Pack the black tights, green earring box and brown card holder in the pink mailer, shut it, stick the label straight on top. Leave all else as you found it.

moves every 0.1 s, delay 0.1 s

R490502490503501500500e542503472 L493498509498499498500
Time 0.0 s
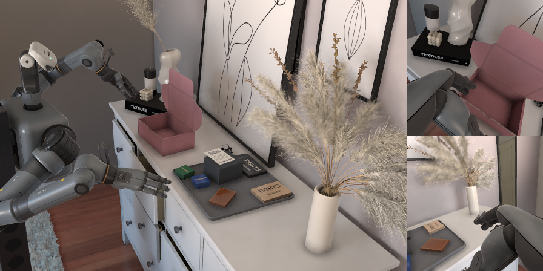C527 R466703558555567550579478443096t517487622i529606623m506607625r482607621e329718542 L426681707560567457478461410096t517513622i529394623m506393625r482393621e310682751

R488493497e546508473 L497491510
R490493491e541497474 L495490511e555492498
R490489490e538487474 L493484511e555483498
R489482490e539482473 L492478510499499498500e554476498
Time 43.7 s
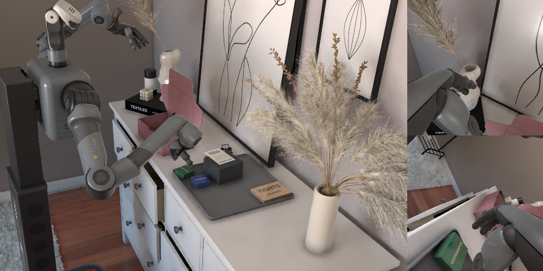C527 R489720634527591532435493575078t516500624i528594625m506594624r483594621e419695547 L434639752558578478470496405096t517513622i529394623m506393625r482393621e317643765

hold
hold
hold
R499507500t501499500m500499500r500498500
R500515502501499500500t501505500i500497500m500498500
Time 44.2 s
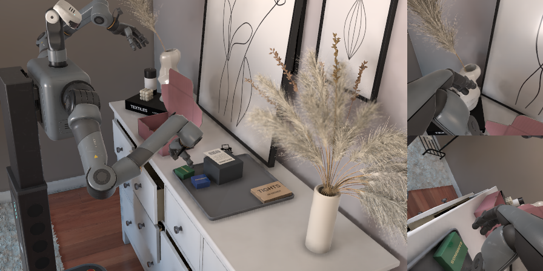C527 R489720634527591531435493575078t516500624i528594625m506594624r483594621e419695547 L434639752558578478470496405096t517513622i529394623m506393625r482393621e317643765

R501520503t500501500i500499500
R501521503500499500500t500503500i500498500m500498500
R500518502t500511500i500493500m500495500
R499514500t500501500i500499500m500499500
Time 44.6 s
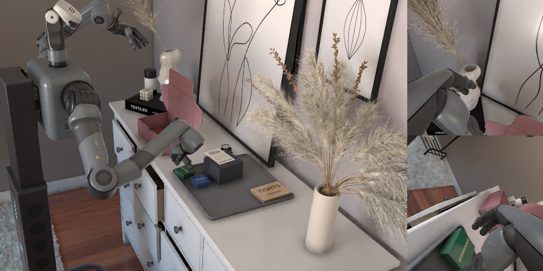C527 R490728636526591532433493574073t517503624i528592625m506592624r483592621e420696548 L434639753558578478470496405096t517513622i529394623m506393625r482393621e317643765

R498510499t500497500
R499508499m500502500
R499505499
hold
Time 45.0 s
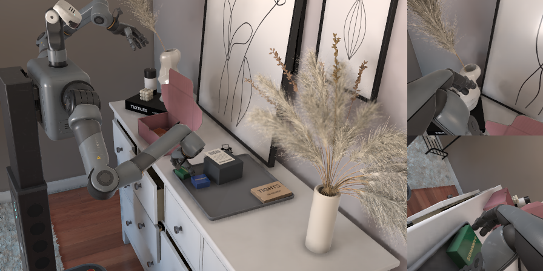C527 R491732637526591532433493574072t517502624i528591625m506591624r483592621e420697549 L434639752558578478470496405096t517513622i529394623m506393625r482393621e317643765

hold
hold
Ri500498500m500497501r500497500
Rt500506499i499493499m500491500r501491500
Rt500509500i499489500m500488500r501488500
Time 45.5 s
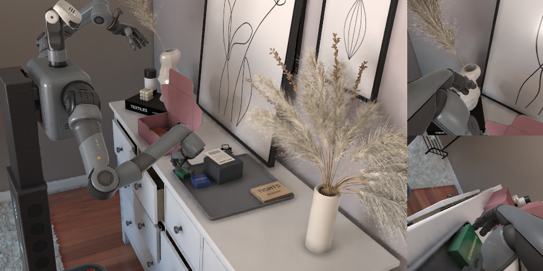C527 R491732637526591532433493574069t517503624i527588625m506588625r484588621e420697549 L434639753558578478470496405096t517513622i529394623m506393625r482393621e317643765

Rt500510500i499488500m500488500r501488500
Rt500511500i499495500m500495500r500495500
Rt500501500i500499500m500500499r500496500
Rt501507500i500497500m500499500
Rt501512499i499493499m500496499
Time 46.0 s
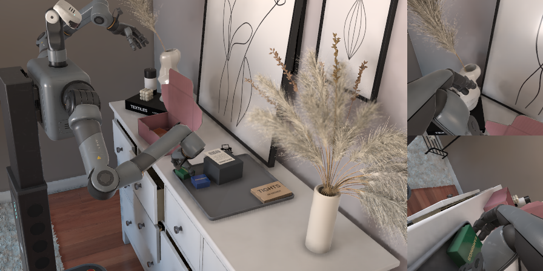C527 R491732637526591532433493574055t517509624i527581625m506581625r485577621e420697549 L434639753558578478470496405096t517513622i529394623m506393625r482393621e317643765

Rt501515499i499491499
Rt501516498i499490499m500493499r500498500
Rt501516498i499489499m500493499r500496500
hold
hold
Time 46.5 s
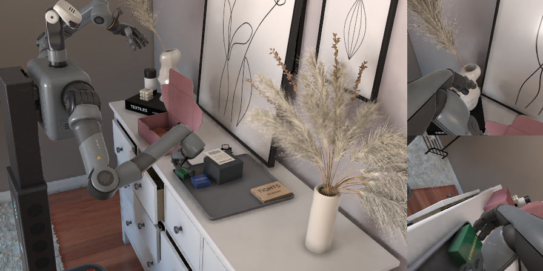C527 R491732637526591532433493574053t516510624i527580625m506580625r485574621e420697549 L434639753558578478470496405096t517513622i529394623m506393625r482393621e317643765

hold
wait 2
R498500498
R497494498
R496487499
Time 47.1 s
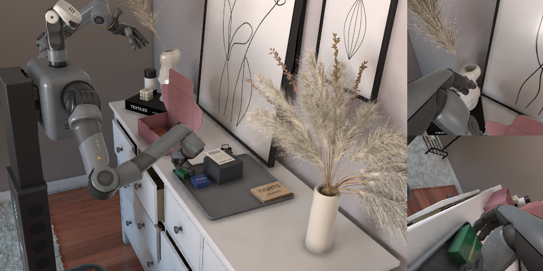C527 R491731637526591532433493574053t516510623i527580625m506579625r485573621e420697549 L434639753558578478470496405096t517513622i529394623m506393625r482393621e317643765

R491479510500502500500
R485473523499503500500
R482470533498504499500
R480470538498504499500t503516499
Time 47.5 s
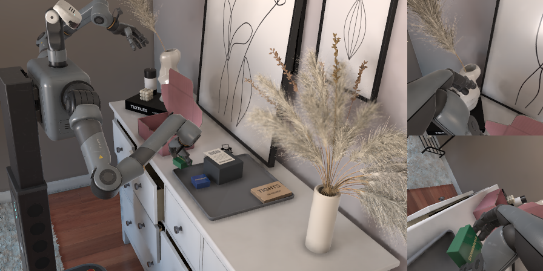C527 R486719646528592529436495577053t516510623i527580625m506579625r485573621e425696550 L434639752558578478470496405096t517513622i529394623m506393625r482393621e317643765

R480472541499504500500
R480475542500504500500
R480478543501503501500
R480482544502502502500
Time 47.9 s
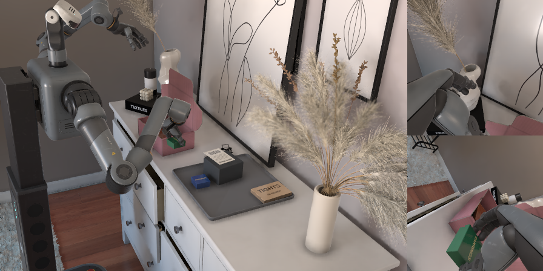C527 R479708666529592526440496580053t517510624i527580625m506579625r485573621e437695559 L434639753558578478470496405096t517513622i529394623m506393625r482393621e317643765

R481486546502502502500e536506556
R481490547503502502500
R481494547503501502500
R481498546503501502500
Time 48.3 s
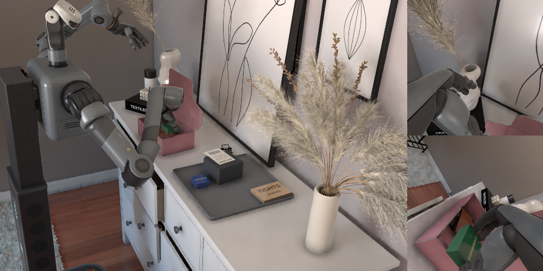C527 R472703687527592528442492581053t517510624i527580625m506579625r485573621e447697575 L434639753558578478470496405096t517513622i529394623m506393625r482393621e317643765

R482501544
R482504542502501499500
R482506539501502498500
R482508537500502498500
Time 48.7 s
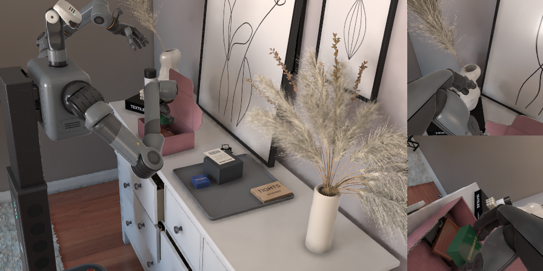C527 R465703706528592529444491582053t517510624i527580625m506579625r485573621e452699591 L434639753558578478470496405096t517513622i529394623m506393625r482393621e317643765

R485509532500502498500
R488508525500501498500
R492506514t501517499
hold
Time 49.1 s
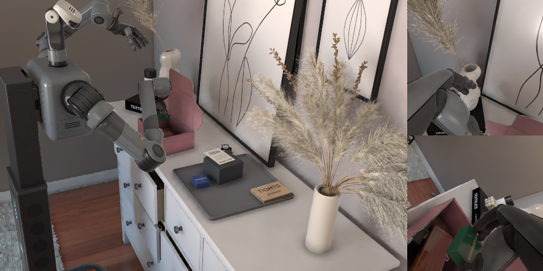C527 R461705718530591528445492583053t517510624i527580625m506579625r485573621e452699601 L434639753558578478470496405096t517513622i529394623m506393625r482393621e317643765

hold
hold
R499501498500500499500
R498501499
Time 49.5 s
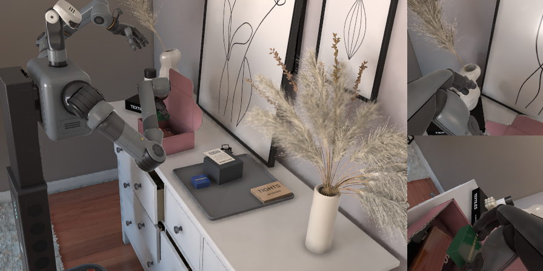C527 R461705718530591529445492583053t517510624i527580625m506579625r485573621e452699601 L434639752558578478470496405096t517513622i529394623m506393625r482393621e317643765

R498507499
R498516499
R498526499500499500500e496505509
R498534499
